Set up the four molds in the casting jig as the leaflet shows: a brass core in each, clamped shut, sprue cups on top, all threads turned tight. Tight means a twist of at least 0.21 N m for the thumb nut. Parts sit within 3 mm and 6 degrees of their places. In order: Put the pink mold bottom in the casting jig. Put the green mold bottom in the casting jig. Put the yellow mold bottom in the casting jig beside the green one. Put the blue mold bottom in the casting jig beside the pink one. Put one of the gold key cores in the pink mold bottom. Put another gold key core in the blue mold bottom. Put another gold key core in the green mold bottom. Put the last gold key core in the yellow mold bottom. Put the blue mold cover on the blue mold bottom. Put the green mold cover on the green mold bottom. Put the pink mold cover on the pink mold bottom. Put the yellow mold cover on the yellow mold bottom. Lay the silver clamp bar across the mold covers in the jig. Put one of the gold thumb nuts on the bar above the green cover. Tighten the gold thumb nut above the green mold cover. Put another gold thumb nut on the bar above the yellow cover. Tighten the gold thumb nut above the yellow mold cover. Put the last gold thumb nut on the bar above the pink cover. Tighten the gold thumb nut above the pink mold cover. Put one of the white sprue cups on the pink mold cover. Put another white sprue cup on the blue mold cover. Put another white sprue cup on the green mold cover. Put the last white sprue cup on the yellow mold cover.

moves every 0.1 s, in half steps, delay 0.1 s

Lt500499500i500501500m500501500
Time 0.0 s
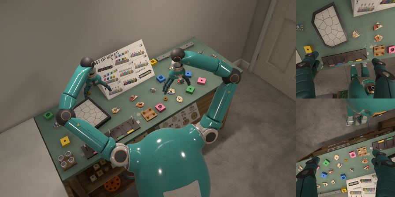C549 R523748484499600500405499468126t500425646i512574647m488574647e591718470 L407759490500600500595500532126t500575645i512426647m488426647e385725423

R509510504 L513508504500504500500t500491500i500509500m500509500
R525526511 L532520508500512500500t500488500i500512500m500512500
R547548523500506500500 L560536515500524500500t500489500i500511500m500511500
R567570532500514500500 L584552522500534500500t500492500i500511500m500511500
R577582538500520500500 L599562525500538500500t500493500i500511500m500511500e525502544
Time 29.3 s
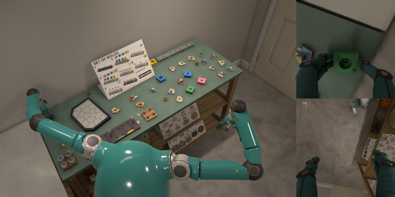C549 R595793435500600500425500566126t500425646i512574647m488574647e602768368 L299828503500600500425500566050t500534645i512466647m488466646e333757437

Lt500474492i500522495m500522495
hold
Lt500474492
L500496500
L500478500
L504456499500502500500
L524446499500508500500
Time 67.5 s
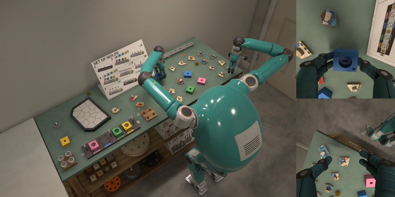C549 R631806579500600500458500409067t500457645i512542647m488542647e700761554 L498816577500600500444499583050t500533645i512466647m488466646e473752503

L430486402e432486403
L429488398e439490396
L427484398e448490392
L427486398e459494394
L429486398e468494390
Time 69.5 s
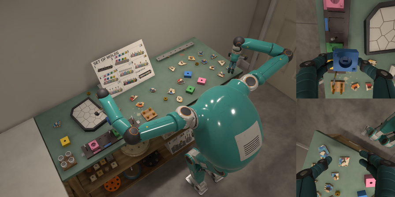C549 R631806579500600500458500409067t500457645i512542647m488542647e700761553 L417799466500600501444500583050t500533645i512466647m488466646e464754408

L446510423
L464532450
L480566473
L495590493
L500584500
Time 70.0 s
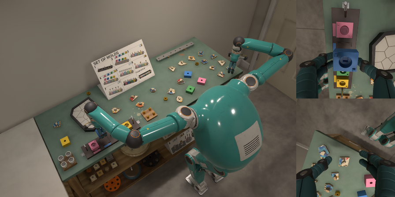C549 R631806579500600500458500409067t500457645i512542647m488542647e700761554 L406809450500600500444500583050t500533645i512466647m488466646e466755406

L500560500
L500532500
hold
hold
hold
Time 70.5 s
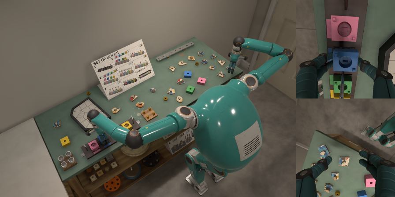C549 R631806579500600500458500409067t500457645i512542647m488542647e700761554 L406821450500600500444500583050t500533645i512466647m488466646e466755406

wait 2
L502502500
L505506497
L507508496498500500500
L505508497
L502508498
L500508498e500506498
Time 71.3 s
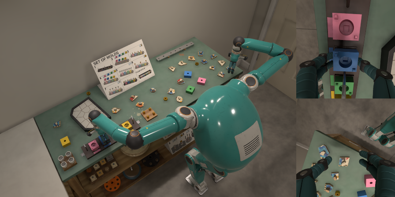C549 R631806579500600500458500409067t500457645i512542647m488542647e700761554 L407822450500600499445500583050t500533645i512466647m488466646e466755405

L500508500e496508501
L500508500
L500510500
L502510500
hold
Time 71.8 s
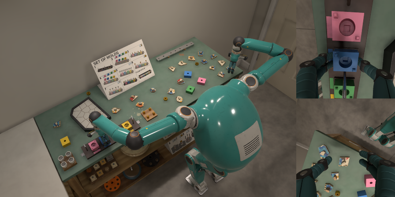C549 R631806579500600500458500409067t500457645i512542647m488542647e700761554 L407824450499600499444500583050t500533645i512466647m488466646e466756405

hold
L500504500t500480495i500517496m500517497
L500502500t500493499i500506499m500506499
Lt500501500i500499500m500499500
L502502500t500502500i500498500m500498500
Lt500503500i500497500m500497500
Lt500504500i500496500m500496500
L500500500t500508500i500493500m500493500
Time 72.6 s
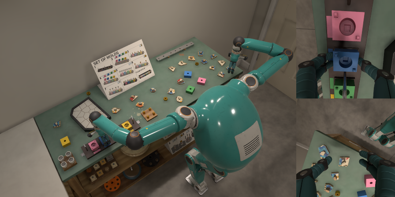C549 R631806579500600500458500409067t500457645i512542647m488542647e700761554 L407825450500600499444500583057t500537645i512463647m488463646e466756405

Lt500506500i500495500m500495500
hold
hold
L500476500t500495500i500504500m500504500
L502454502500498500500t500488500i500512500m500512500
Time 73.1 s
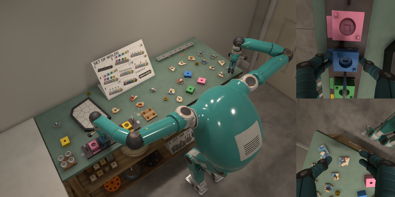C549 R631806579500600500458500409067t500457645i512542647m488542647e700761554 L407822450500600499445500583066t500542645i512459647m488459646e466755404

L518448511500494500500t500488500i500512500m500512500
L540454525500490500500t500488500i500512500m500512500
L568472544500486498500t500488500i500512500m500512500
L591490557500482498500t500488500i500512500m500512500e511508484
L603502565500480500500t500497499i500503499m500502499
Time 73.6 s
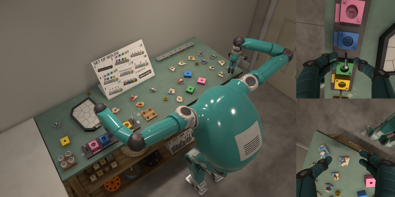C549 R631806579500600500458500409067t500457645i512542647m488542647e700761554 L422813459500600499436500576030t500524645i512477647m488477647e469755401

L605506567500480500500t500489497i500509498m500509498
L607508566500480498500t500499500i500502500m500501500
L607508566502480498500t500490497i500508498m500508498
L607508566502480498500t500501502i500501501m500500501
L605506567502480498500t500496499i500503499m500503499
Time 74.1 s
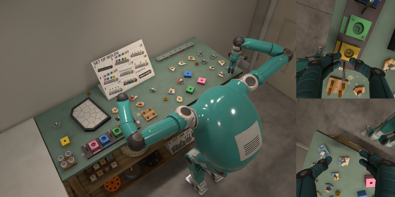C549 R631806579500600500458500409067t500457645i512542647m488542647e700761554 L451815477499600499422500563014t500515643i512484645m488484645e467754404

L605506567502478498500t500491497i500508498m500508498
L611508566500478498500t500483494i500510497m500510497
L603508565500480498500t500504502i500497502m500498502
L596508563502482498500
L577506548502488498500e474490576
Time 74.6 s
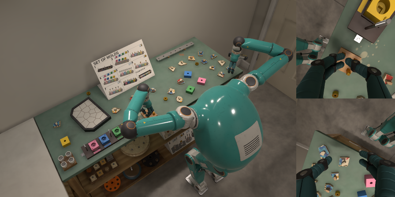C549 R631806579500600500458500409067t500457645i512542647m488542647e700761554 L480817495499600500412500547011t500514644i512486646m488486646e457752424

L551502533e487486556
L526500517
Li500499500m500499500
L500500500
L500500500
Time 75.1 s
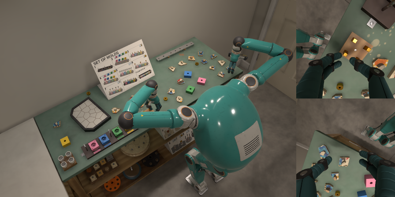C549 R631806579500600500458500409067t500457645i512542647m488542647e700761554 L487817499500600500411500545018t500518645i512483647m488483647e455750432

L500502500
L500514502
L501528504
L500532502
L500530500
L502518500
